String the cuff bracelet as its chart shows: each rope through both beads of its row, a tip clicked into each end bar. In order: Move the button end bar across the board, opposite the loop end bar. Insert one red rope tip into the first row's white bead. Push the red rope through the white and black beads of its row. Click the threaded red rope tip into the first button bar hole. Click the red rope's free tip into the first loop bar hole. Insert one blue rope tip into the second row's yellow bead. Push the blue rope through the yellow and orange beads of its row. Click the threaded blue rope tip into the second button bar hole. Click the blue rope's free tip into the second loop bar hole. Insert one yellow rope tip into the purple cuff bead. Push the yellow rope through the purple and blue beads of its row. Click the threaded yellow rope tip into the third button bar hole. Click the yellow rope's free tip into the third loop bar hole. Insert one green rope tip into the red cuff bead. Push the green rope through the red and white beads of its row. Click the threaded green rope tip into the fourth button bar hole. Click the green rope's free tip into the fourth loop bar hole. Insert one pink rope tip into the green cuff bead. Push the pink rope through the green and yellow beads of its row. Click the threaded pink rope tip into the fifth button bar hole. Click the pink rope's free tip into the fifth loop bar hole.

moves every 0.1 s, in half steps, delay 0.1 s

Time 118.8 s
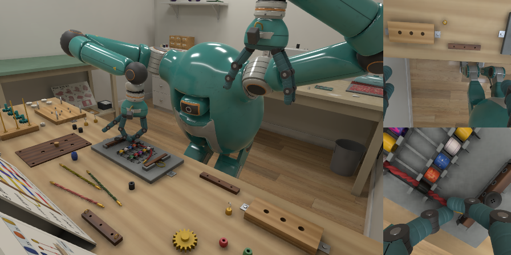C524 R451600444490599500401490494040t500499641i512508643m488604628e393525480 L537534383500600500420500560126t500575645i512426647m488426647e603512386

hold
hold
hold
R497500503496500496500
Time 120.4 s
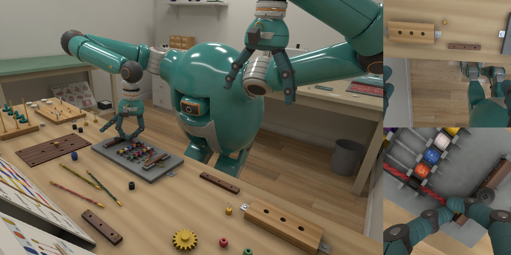C524 R448600445493600496400493495040t500498641i512507643m488604628e390526487 L538534382500600500420500560126t500575645i512426647m488426647e603512386

hold
R491502508
R491502508
R493500507
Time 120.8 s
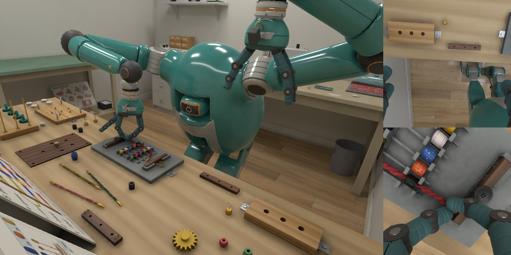C524 R447600446493600496400493495040t500498641i512507643m488604628e390526488 L537534382500600500420500560126t500575645i512426647m488426647e603512386

R491500505
hold
hold
hold
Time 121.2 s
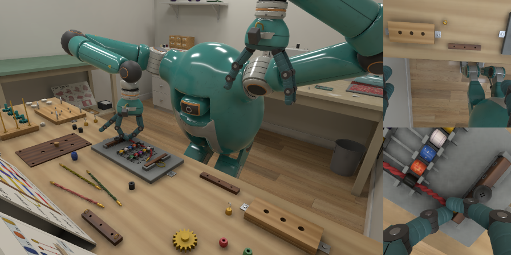C524 R447600446493600496400493494040t500498641i512507643m488604628e389526489 L538534382500600500420500560126t500575645i512426647m488426647e603512386

hold
hold
R498502504
R504502502
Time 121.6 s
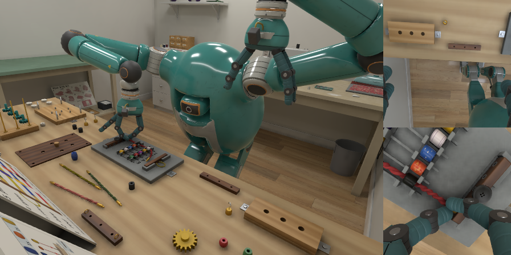C524 R447600446493600496400493495040t500498641i512507643m488604628e390526488 L537534382500600500420500560126t500575645i512426647m488426647e603512386

hold
hold
hold
hold
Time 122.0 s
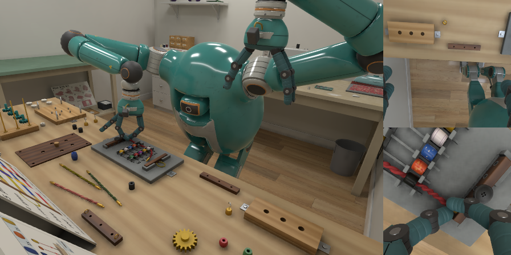C524 R447600446493600496400492495040t500498641i512507643m488604628e390526487 L537534383500600500420500560126t500575645i512426647m488426647e603512386

hold
hold
Rt500491505i500506502
Rt500485508i500509504
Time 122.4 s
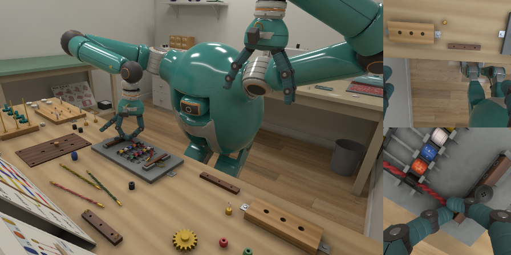C524 R447600446493600496400492495041t500498641i512508643m488604628e390526487 L537534383500600500420500560126t500575645i512426647m488426647e603512386

Rt500482508i500512504
Rt500489504i500512504
Rt500496500
Rt500502496i500506502
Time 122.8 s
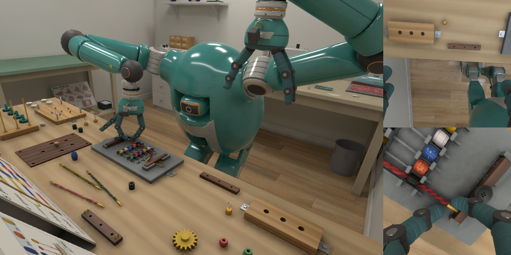C524 R448600446493600496400492495054t500487646i512513646m488604628e390526487 L537534383500600500420500560126t500575645i512426647m488426647e603512386

Rt500506495i500504501
Rt500508496i500501501
Rt500504500i500498500
Ri500496500
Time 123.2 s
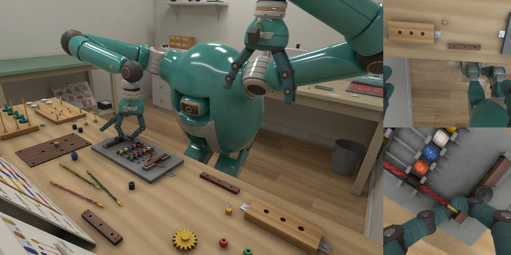C524 R448600446492600496400492495047t500494642i512512645m488604628e390526487 L537534383500600500420500560126t500575645i512426647m488426647e603512386

Rt500499502i500496499
Ri500497498
R500502500
R503500497i500500499
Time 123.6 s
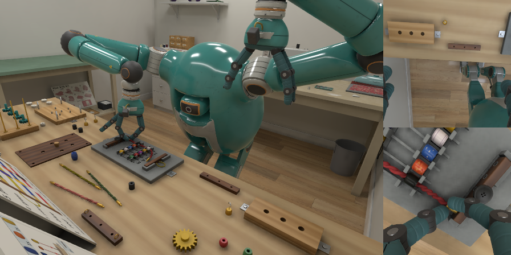C524 R447600446493600496400492495046t500493644i512508644m488604628e390526487 L537534383500600500420500560126t500575645i512426647m488426647e603512386

R506500497i500503500
R507496496i500505501
R506492495i500503501
R504484496i500500501
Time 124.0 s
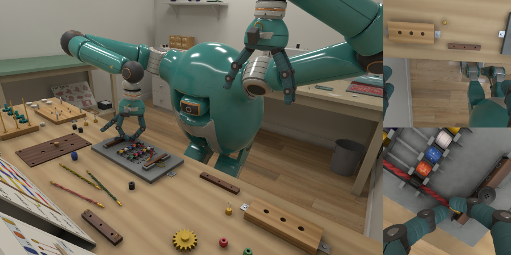C524 R449599445493600496400492495048t500493644i512512644m488604628e391526486 L537534383500600500420500560126t500575645i512426647m488426647e603512386

R504478496t500499501i500499502e507478499
R503468497i500498502e504476504
R500462500t500499501e501480510
R499474499e501484507
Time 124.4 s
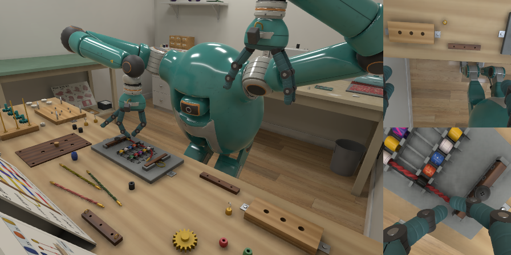C524 R449593445493600496400492495048t500492645i512510646m488604628e391521487 L537534383500600500420500560126t500575645i512426647m488426647e603511386

R500492500
hold
hold
Ri500511500m500495504
Ri500513500m500488509
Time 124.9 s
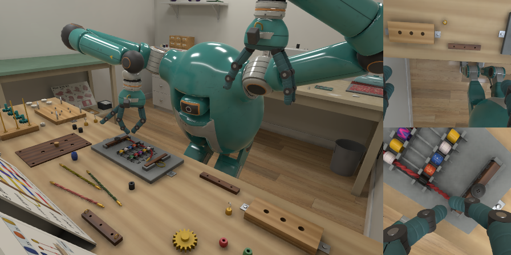C524 R449592445493600496400492495048t500491645i512510647m488604628e392520487 L537534383500600500420500560126t500575645i512426647m488426647e603511386

Ri500523504m500480514
Ri500523503m500481511
Ri500523502m500478511
Ri500524499m500477509
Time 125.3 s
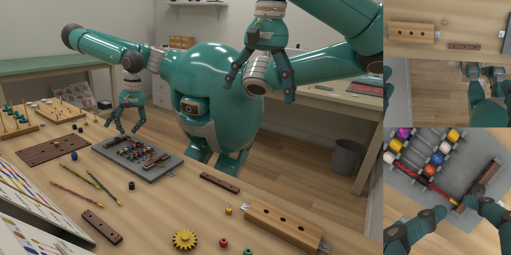C524 R449592445493600496400492495050t500491645i512535650m488583642e392520487 L537534383500600500420500560126t500575645i512426647m488426647e603511386

Ri500524498m500476508
Ri500524496m500476506
Ri500524494m500476504
Ri500523492m500475502
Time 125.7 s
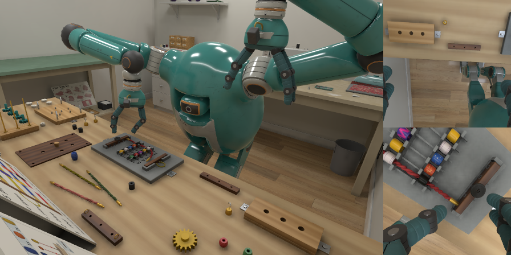C524 R449592445493600496400492495051t500491645i512563648m488554652e392520487 L537534383500600500420500560126t500575645i512426647m488426647e603511386

Ri500523490m500476500
Ri500518491m500476498
R503500494500498500500i500513493m500476496
R519500474501482501500i500509495m500481495
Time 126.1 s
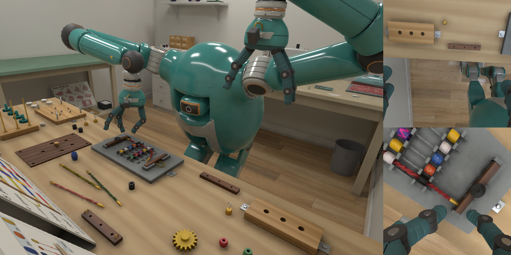C524 R449592444493600496400492495049t500491645i512589637m488525652e392520486 L537534383500600500420500560126t500575645i512426647m488426647e603511386

R537502452501466501500i500507496m500487495
R546502441501458501500i500506496m500493497
R548502441500458503500i500506496
R547502442500458503500i500506496
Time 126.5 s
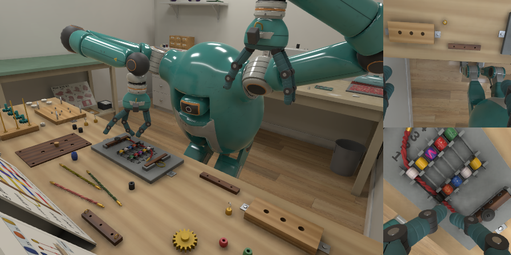C524 R457592434493600496405492470045t500491645i512598632m488509647e399522472 L537534382500600500420500560126t500575645i512426647m488426647e603511386

R546502441500458503500
R547502439500458503500t500499500e548500443
R544502445500460503500
R526502467500476503500
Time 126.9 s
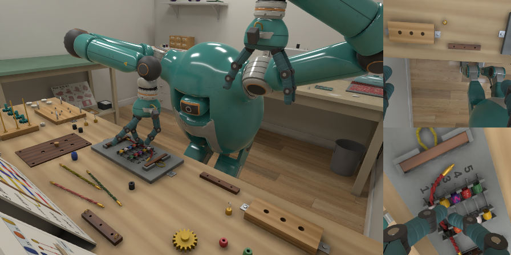C524 R468593421492599494419490442047t500491645i512603628m488508647e409523460 L537534382500600500420500560126t500575645i512426647m488426647e603512386

hold
hold
R499500501499500499500
R501502499499502499500
